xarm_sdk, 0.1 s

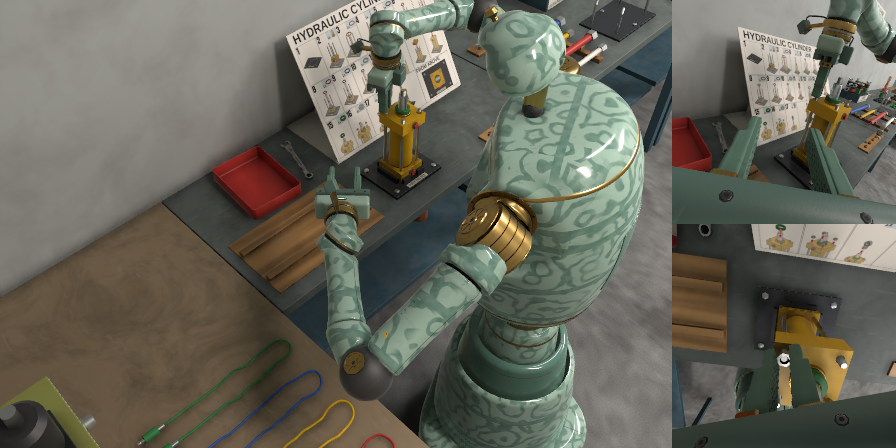R 445 -224 218, 0 0 -100, -4 -100 0, 12. L 434 52 235, 35 -94 -3, -94 -35 0, 44. Base. Camera -29 1064 1271, 30 -61 -73, -92 -40 -4
right.set_servo_cartesian([445.5, -224.4, 218.3, -180.0, -0.2, -2.5])
right.set_gripper_position(94)
left.set_servo_cartesian([434.1, 52.1, 235.2, -177.4, -88.1, -71.9])
left.set_gripper_position(339)
base.move(0.0, 0.0, 0.0)

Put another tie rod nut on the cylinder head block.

right.set_servo_cartesian([446.1, -224.3, 213.4, -180.0, -0.2, -2.7])
right.set_gripper_position(0)
left.set_servo_cartesian([434.1, 52.1, 235.2, -176.9, -88.1, -72.5])
base.move(0.1, 0.1, 0.0)
